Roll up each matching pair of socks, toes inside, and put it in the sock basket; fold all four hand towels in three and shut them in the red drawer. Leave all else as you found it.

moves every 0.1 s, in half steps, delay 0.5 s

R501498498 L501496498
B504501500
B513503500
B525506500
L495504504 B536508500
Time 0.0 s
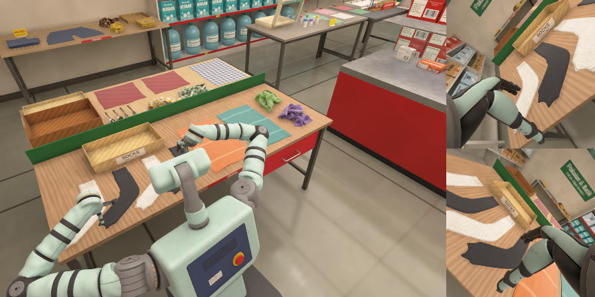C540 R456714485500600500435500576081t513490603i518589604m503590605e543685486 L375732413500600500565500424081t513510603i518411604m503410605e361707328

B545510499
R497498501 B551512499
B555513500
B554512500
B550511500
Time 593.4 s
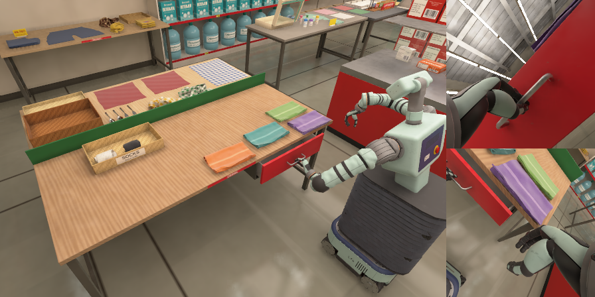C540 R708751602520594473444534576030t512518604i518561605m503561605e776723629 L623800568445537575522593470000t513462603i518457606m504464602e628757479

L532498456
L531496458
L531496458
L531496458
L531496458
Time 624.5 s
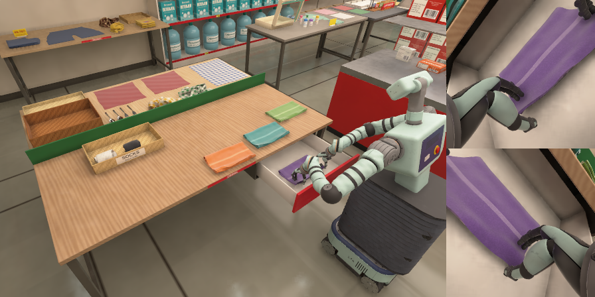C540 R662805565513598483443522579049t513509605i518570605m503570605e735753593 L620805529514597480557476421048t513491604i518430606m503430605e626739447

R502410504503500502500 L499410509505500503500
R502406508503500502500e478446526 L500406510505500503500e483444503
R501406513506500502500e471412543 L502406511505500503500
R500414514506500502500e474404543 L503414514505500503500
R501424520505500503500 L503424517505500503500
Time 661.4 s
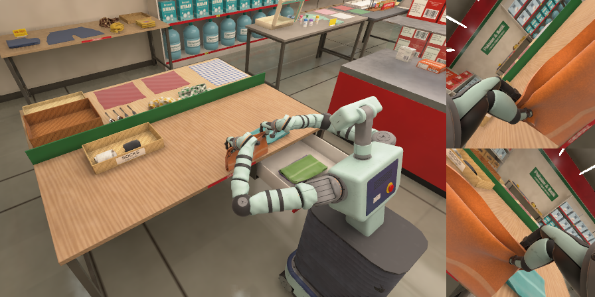C540 R558727543484597521443474578004t514528605i519544606m503545605e642709549 L513727510485597521557526422005t514474605i518458605m503456605e523717414

R560502514 L560500514
R561502517 L561500517
R561502520 L560502519
R559504520 L559502520
R558504522 L558502522
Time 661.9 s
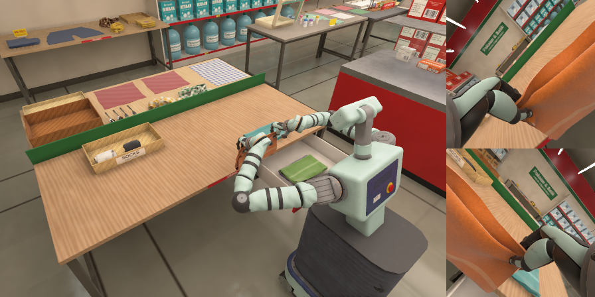C540 R573727543484597521443474578004t514528605i519544606m503545605e652709557 L528727511485597520557525422005t514474605i518458605m503456605e523716417

R556502524 L556502524
R553502526 L554500527
R550502526 L551500528
R551502528 L550500526e517510560
R551502528 L553500526
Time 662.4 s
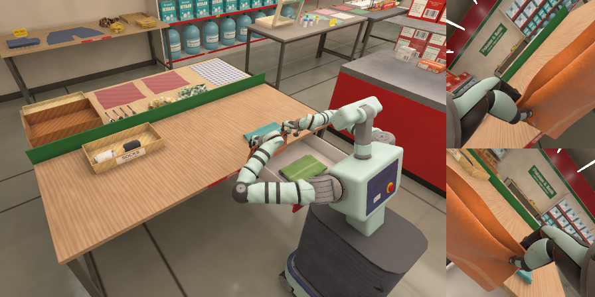C540 R589729549485597521443474578004t514528605i519544606m503545605e666710564 L544729516485597520557525422005t514474605i518458605m503456605e523717429

R550502529 L553500529
R552500530e566514499 L552500530
R552500530e564514495 L553502529
R550502529 L551500528
R550504529 L550502529
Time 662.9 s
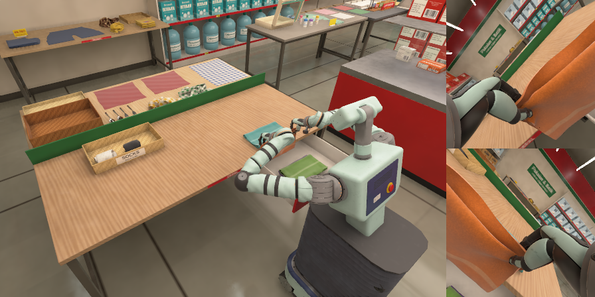C540 R603730556485597520443475578004t514528605i519544606m503545605e683712567 L558730524485597520557525421005t514474605i518458605m503456605e526717446

R547502530 L549502531
R546502531 L547502530
R545504530 L546504529
R544506528 L544506528
R541506528 L541506528501500498500
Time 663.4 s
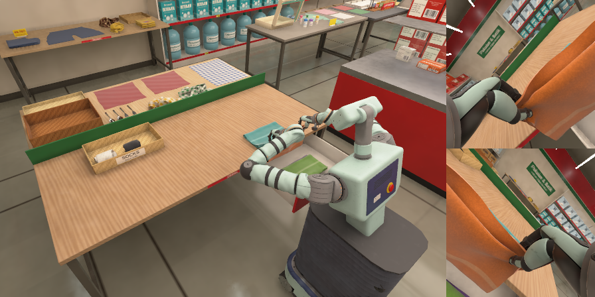C540 R617731565485597520443475578004t514528605i519544606m503545605e701714567 L572731533485597520557525421005t514474605i518458605m503456605e533716461

R540508530 L541508528e538516533
R539512531 L541512528
R539520531 L540520530
R541528532 L539528531
R539534529 L537534527
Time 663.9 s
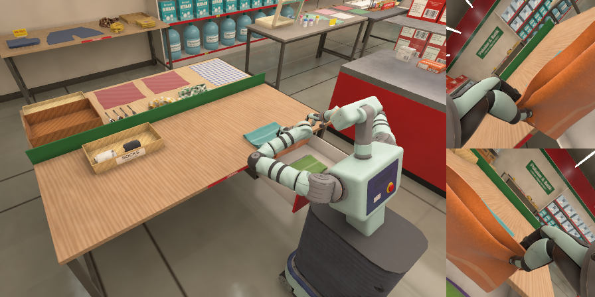C540 R629734575485597520443475578004t514528605i519544606m503545605e719712563 L584734542485597520557525421005t514474605i518458605m503456605e542715474

R534538525 L533538522
R524542518 L523542516
R515542510 L515544510
R507544504 L508546506
R503548502 L503548502
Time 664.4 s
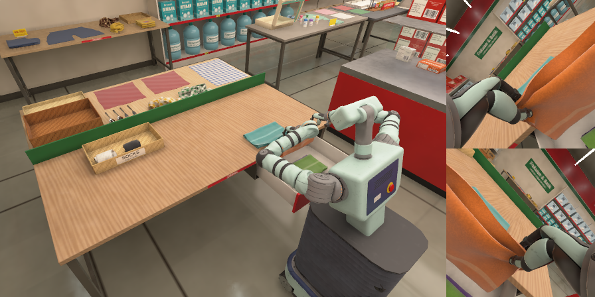C540 R640740584485597520443475578004t514528605i519544606m503545605e734709556 L595740552485597520557524422005t514474605i518458605m503456605e553718483

R502548501 L501546498
R501544498 L501542498
R501534498 L501534498
R499522497 L499524497
R499512497 L499512497
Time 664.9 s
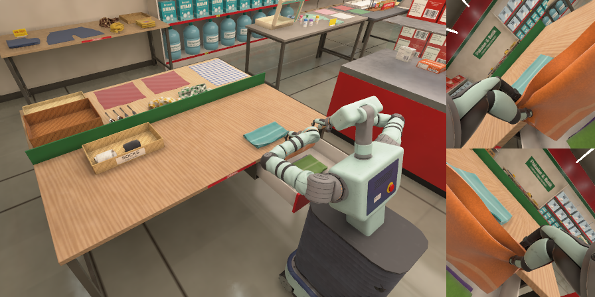C540 R645753589485597520443475578004t514528605i519544606m503545605e739712552 L600753556485597520557525422005t514474605i518458605m503456605e559725485

hold
L499496497
hold
hold
hold
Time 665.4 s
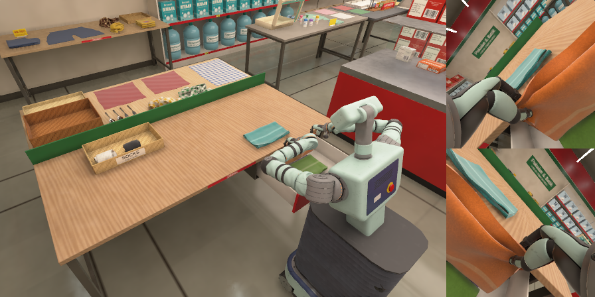C540 R645763589485597520443475578004t514528605i519544606m503545605e739720551 L600763556485597520557525422005t514474605i518458605m503456605e560731484

R498496496 L498496496
R496494495 L496496495
hold
R499496497
hold
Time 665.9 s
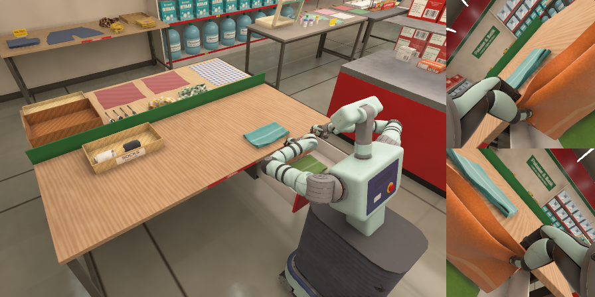C540 R645764589485597520443475578004t514528605i519544606m503545605e739721551 L600764556486597520557525422005t514474605i518458605m503456605e560731484

hold
hold
hold
hold
R498502499 L498504499
R498510499 L498512499
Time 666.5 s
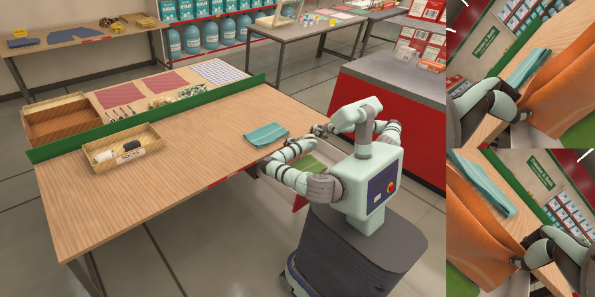C540 R644764589485597520443475578004t514528605i519544606m503545605e739721551 L600764556486597520557525422005t514474605i518458605m503456605e560731483

R500518500 L498518499e500500500
R499524502 L498524499
R498530499 L498530499
R501534496 L501536496
R504532491 L503532492
R508526488 L507526486
R515520478498500499500 L514518476
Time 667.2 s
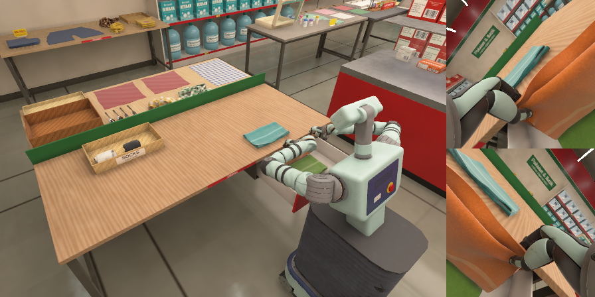C540 R644767589485597520443475578004t514528605i519544606m503545605e738723551 L600767557486597520557525422005t514474605i518458605m503456605e560731483

R519514469 L520514470498500499500e505514496
R521514466498500499500 L521514469497500498500e505514496
R521516469495500497500 L521516469497500498500e506516494
R519518472492500494500 L519520472493500496500
R515520474493500493500 L515522474490500493500
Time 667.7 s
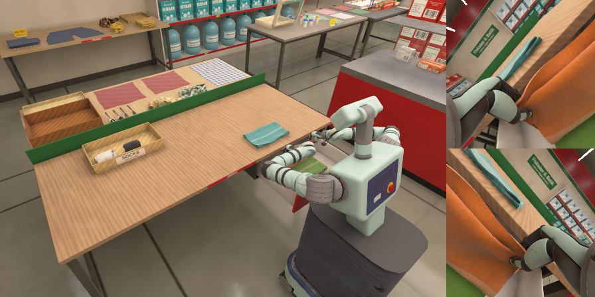C540 R645777588485597520443475578004t514528605i519544606m503545605e738730549 L601777555486597520557525422005t514474605i518458605m503456605e561736482

R514524476491500492500 L514522476490500493500
R516524477490500493500 L515524474490500493500
R516524477490500493500 L516524477490500493500
R516524477490500493500 L515524478490500493500
R516526477490500493500 L513526477490500493500
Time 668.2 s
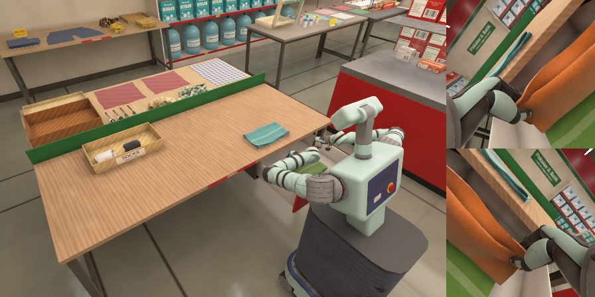C540 R651782580488598516442480579004t514528605i519544606m503545605e743729545 L606782547489598516557520421005t514474605i518458605m503456605e562741480

R515526478491500492500 L514526476490500493500
R512524479490500490500 L515526478491500492500e502508497
R512524479488500492500 L513524480490500490500
R512520482488500492500 L511520481488500492500
R510514485488500492500 L508514484488500492500
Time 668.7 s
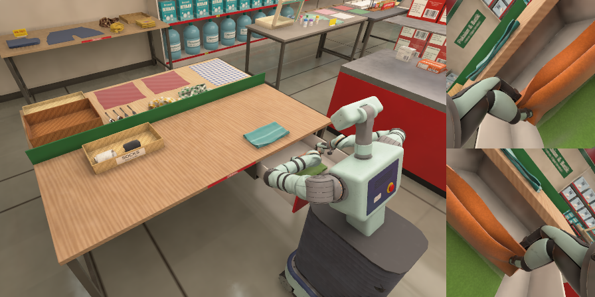C540 R656790573495600507441491581004t514528605i519544606m503545605e744730544 L611790541495600507558508419005t514475605i518458605m503457605e564745478

R506510487490500493500 L506510487488500492500
R504506491492500494500 L504508491492500494500
R502502494
Rm501493497
hold
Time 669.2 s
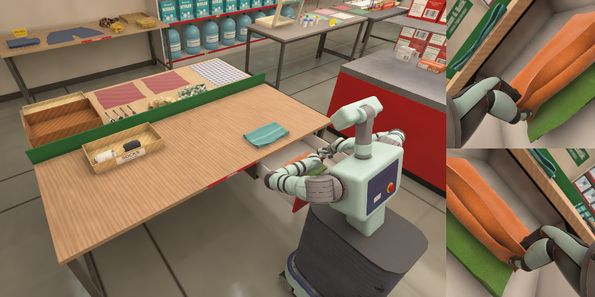C540 R659797568502600497441504581004t514527605i518543606m503545605e744731543 L615797536502600497559496419005t514475605i518459605m503457605e565748476

hold
R501496498
hold
Rt501524491i498485493 L502496497t502474490i498514493m501506497
R501492496498500499500t500513495i499495498m500502499 L503492495498500499500t500485495i499503498m500497500
R503488492497500498500t499495499i500514501m499515501 L502488494497500498500t499503499i500482502m500488501
R503488492497500498500t499483500i501522501m500520501 L502488494497500498500t499515500i500475501m500478501
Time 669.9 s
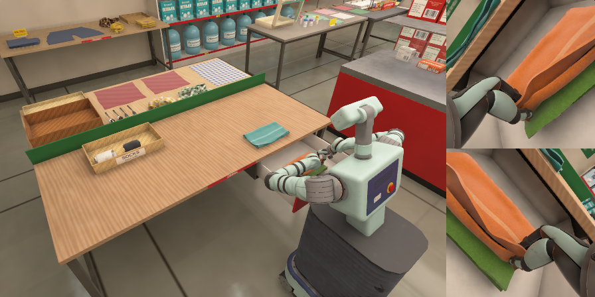C540 R660799567505600492441510580004t514527605i518543606m504544605e743731544 L616799534505600492558490419005t514475605i518459605m503457605e565749476

R503490495498500496500t499480500i500528499m500523500 L503490492498500496500t499518499i500473499m500480500
R503492495498500496500i500518498m500515499 L503492492498500496500t500516500i500483498m500484500
R503492492497500498500t500493499i500508498m500507499 L502494494497500498500t500507500i500493499m500491500
R503492492497500498500 L503494495497500498500t500502500i500499500
R503492495497500498500i500499500 L504492493497500498500
R503494495497500498500 L503494492497500498500
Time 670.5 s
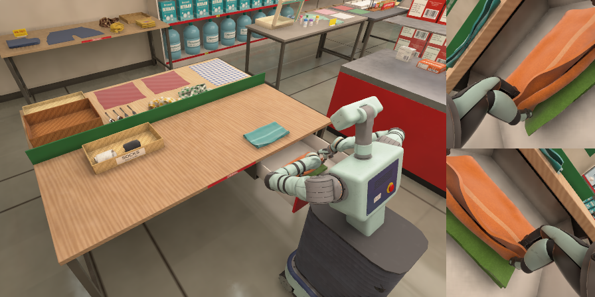C540 R661798566507599490441512580019t513524604i518553607m503556606e743730545 L616798534507599490558488420018t513477604i518446607m503447605e565749476

R502494494497500498500 L502494494497500498500
R502494494497500498500 L502494494497500498500
R502494494497500498500 L503494495497500498500
R503494495497500498500 L503496495497500498500
R504494493497500498500 L502496494497500498500
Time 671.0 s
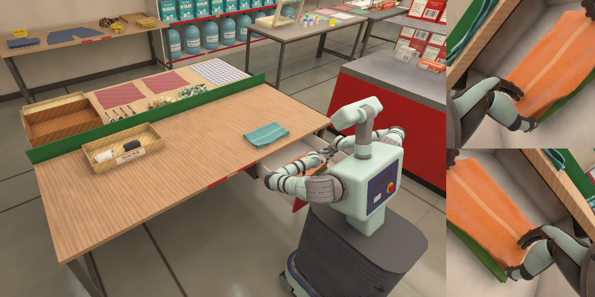C540 R662796565509599487442516580049t513509604i518570605m504570605e743728546 L617797532509599487558484420049t513491604i518430605m503430605e565749476

R502496494497500498500 L502494494497500498500
R502496494497500498500 L502494494497500498500
R503496495498500496500 L502496494497500498500
R503496495498500496500 L502498494
L501498496498500499500
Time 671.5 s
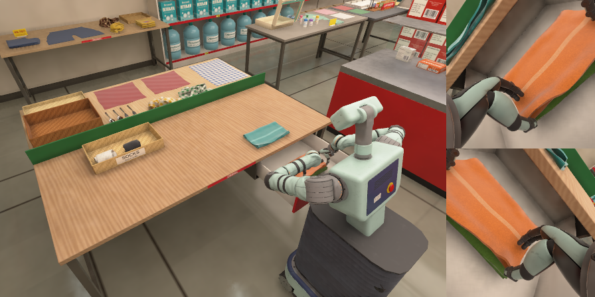C540 R663796564511598484442520579049t513509604i518569605m504570605e743726546 L618796531511598484557480421049t513491604i518430605m503430605e565749476

hold
L501496498
hold
hold
R499494497 L499494497
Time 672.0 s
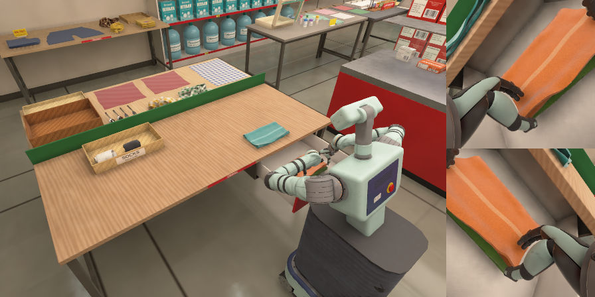C540 R664796562514597481443524579049t513509604i518569605m504570605e743726547 L619796530513597481557477421049t513491604i518430605m503430605e565749476

R501482496 L501480496
R502466494502500501500 L502464494502500501500
R502446494503500502500 L500448493503500502500
R499434494503500502500 L497436493503500502500
R488424499507500504500 L488424497507500504500
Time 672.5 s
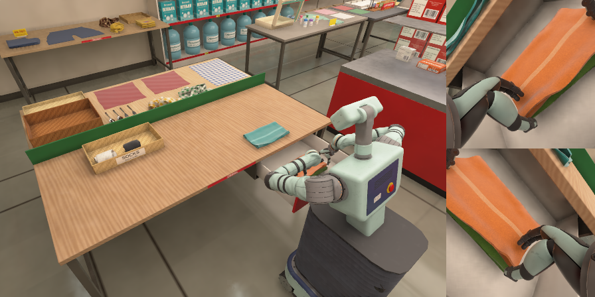C540 R664796562514597481443524579049t513509604i518569605m504570605e743726547 L619796530514597480557476421049t513491604i518430605m503430605e565749476

R478418504512500508500 L478418504512500508500
R465416512513500509500 L465418512513500509500
R456422519512500511500 L456422519515500510500
R449434521514500512500 L449432521514500512500
R445444523515500510500 L447442525514500512500
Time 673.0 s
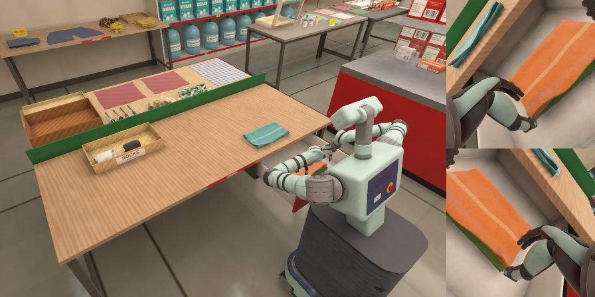C540 R664785562513598483442521579049t513509604i518569605m504570605e744717548 L619785529512598482557479421049t513491604i518430605m503430605e563744478

R440452527515500510500 L440450527515500510500
R434456530517500511500 L434458530515500510500
R429462534518500512500 L429464534517500511500
R427468540518500512500 L427470540517498511500
R430478542517500511500 L430480542517498511500
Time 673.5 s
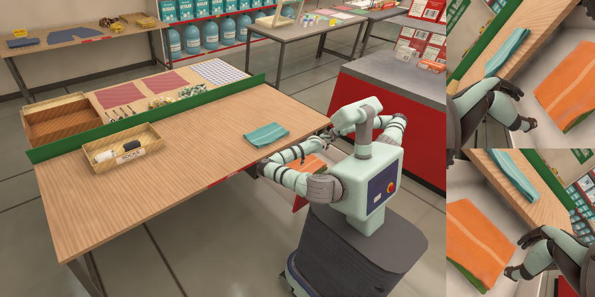C540 R653765566504600495441506581049t513509604i518569605m504570605e740711551 L608765533504600495558494419049t513491604i518430605m503430605e555730481

R433488546514500512500 L434488544515500510500
R436496548512500508500 L436494548512500508500
R438500549510500507500 L438498549510500507500
R443504548510500507500 L441502547508500506500
R448506545508500506500 L450504546508502506500
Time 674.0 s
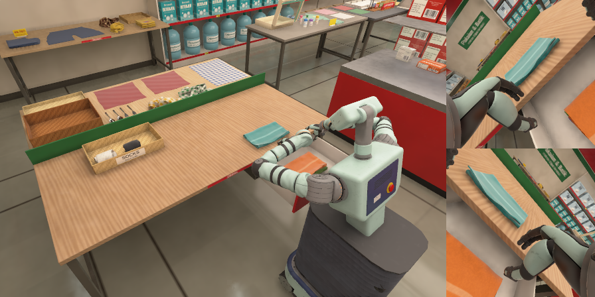C540 R635754576494599509442489580049t513509604i518569605m504570605e726721559 L589754544494599509558511420049t513491604i518430605m503430605e548727476

R461506536507500504500 L464504536507502504500
R473504525505500503500 L474504524506500502500
R489502512 L488502511
hold
hold
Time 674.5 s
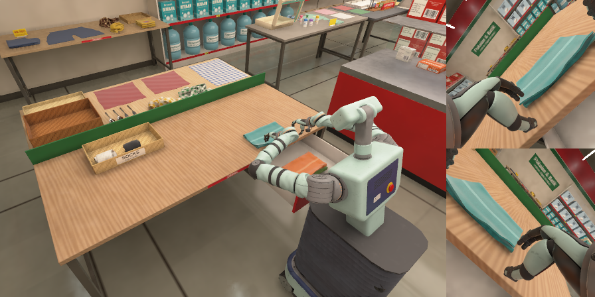C540 R616753590487597519443477579049t513509604i518569605m504570605e710730562 L571754558486597518558523421049t513491604i518430605m503430605e544726473

hold
hold
hold
R499496497
L501498498
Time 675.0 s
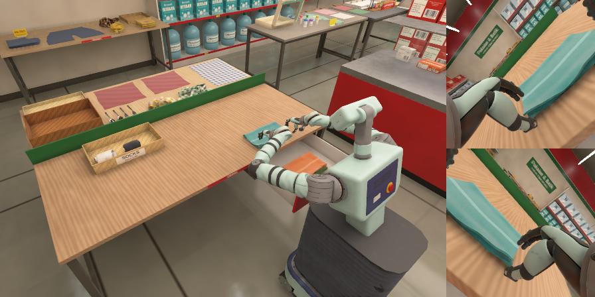C540 R610755597485596521443474578049t513509604i518569605m504570605e704732563 L565755564485596522557526422049t513491604i518430605m503430605e544726473

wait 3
R496500502 L497500501
R493504507 L494504506e502494504
R489510509498500499500 L489510509498500499500
R488514511 L488514511
R487520513498500499500 L487520513498500499500
R489524512 L487522513
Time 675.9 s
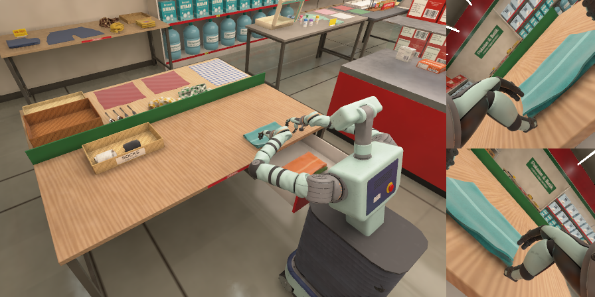C540 R610755597485596522443474578049t513509604i518569605m504570605e704732563 L565755564485596522557527422049t513491604i518430605m503430605e544726473

R492524509 L490522510
R493522507 L494522506
R497516505 L496516502500500500500
R499512502 L497512501
hold
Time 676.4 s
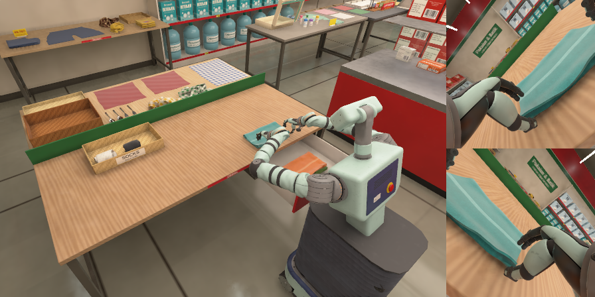C540 R607759600485597520443475578049t513509604i518569605m504570605e700734562 L562760567485597520557525422049t513491604i518430605m503430605e545726474

R499498497
hold
hold
R498496499t500506500i500495500m500495500 L500498500t500494500i500505500m500505500
R497496501 L499498502
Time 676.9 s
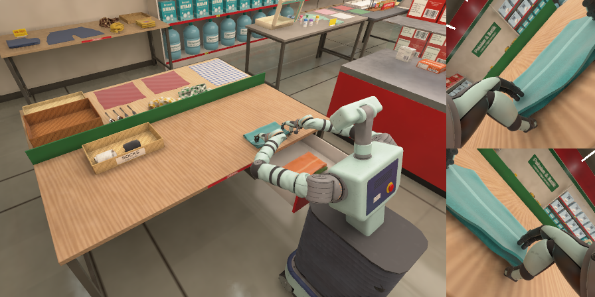C540 R605766602485597520443475578049t513509604i518569605m504570605e698736561 L560766570485597520557525422049t513491604i518430605m503430605e547728475

R499496502i500495500 L497498501i500505500m500505500
R499498502t500504500i500495500m500495500 L497496501t500496500i500505500m500505500
Rt500504500i500496500m500495500 Lt500496500i500505500m500506500
R497496501i500496500 L500498500i500506500
R497496501t500503500i500496500m500495500 L499498502t500496500i500506500m500506500
R497496501t500503500i500496500m500495500 L497498501t500496500i500506500m500506500
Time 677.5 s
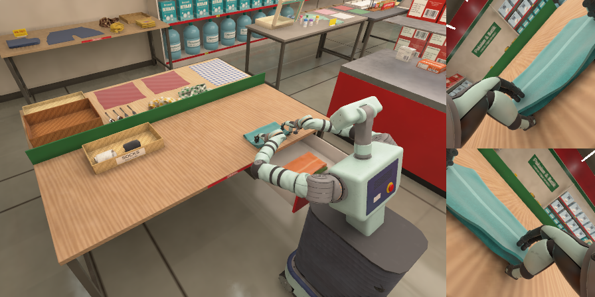C540 R605766603485597520443475578040t513513604i518565605m504566605e698736561 L560766570485597520557525422040t513487604i518434606m503434606e547728475

R499496502t500503500i500496500 L497498501t500496500i500506500m500506500
R499498502t500503500i500496500m500495500 Lt500496500i500506500m500506500
R497498501t500504500i500496500m500495500 L498496499t500496500i500506500m500506500
R497498501i500496500m500495500 L497498501t500495500i500507499m500507499
R499498502t500504500i500496500m500495500 L499498502t500495500i500507499m500507499
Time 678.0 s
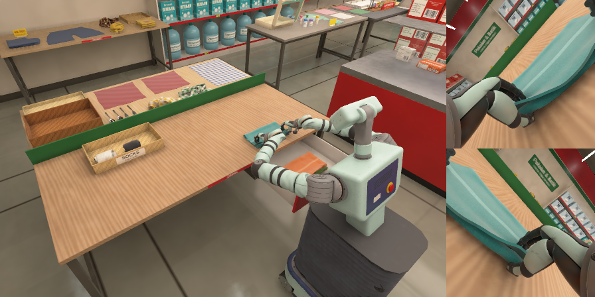C540 R604766604485597520443475578030t513517604i518560605m504560605e697736561 L559766571485597520557525422028t513482604i518442606m503441606e548728475

Rt500504500i500495500m500494500 L499498502t500495500i500507500m500507499
R497498501t500504500i500495500m500494500 L497498501t500494500i500506500m500506500
R497498501t500505500i500495500m500494499 L497500501t500492499i500507499m500506499
R499498502i500494500m500493499 L496500502t500497499i500508498m500507499
R499498502t499506500i500494500m500493499 Li500508498
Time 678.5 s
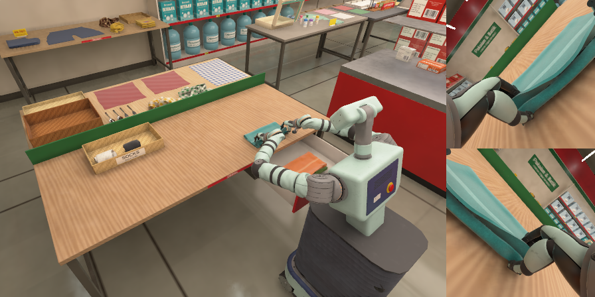C540 R603766605485597520443475578021t513521604i518554605m504554606e696736562 L559766572485597520557525422017t513478605i518449606m503448606e548728476

R497500501t499506499i500493499m500493499 L497502501m500502499
Rt499502500i500492499m500498499 L498502499t500491498i499503499m500503498
Ri500492498 Lt501482496i498507497m501506497
Rt500508498i499495498m500496498 Lt502474492i498512494m501508496
Rt501517495i498491496m500492497 Lt502472490i498514493m501509495
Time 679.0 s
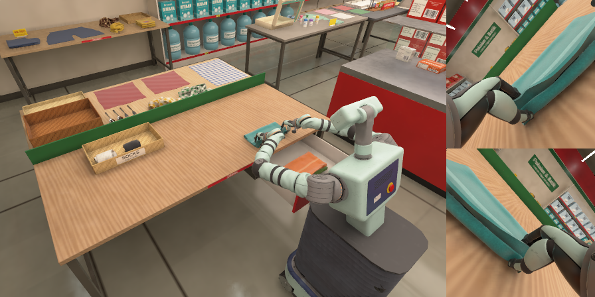C540 R603766605485597520443475578014t513523605i518549606m504549606e696736562 L558766573485597520557525422011t513478606i518456606m503453606e548727476

Rt502525491i498486493m500490496 Lt502472490m500509496
Rt502525491i499485493m500490496
hold
hold
R501496498 L498498499
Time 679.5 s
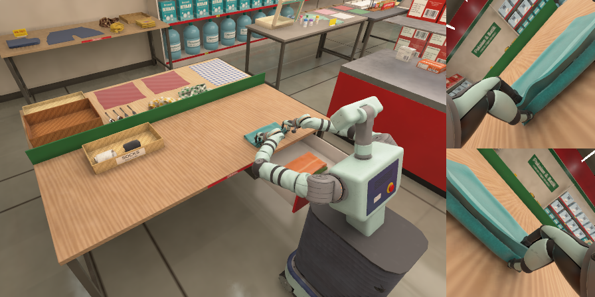C540 R603766606485597520443475578011t513523605i518545606m504547606e695736562 L558766573485597520557525421007t513477605i517460605m504456605e549727476

R500490500t503523491i502485494 L498492499
R500482500 L497484498
R500476500m502491496 L497476498t502474490m501508496
R498470499t501524491e494482508 L498470499
R498466499 L498468499e498480506
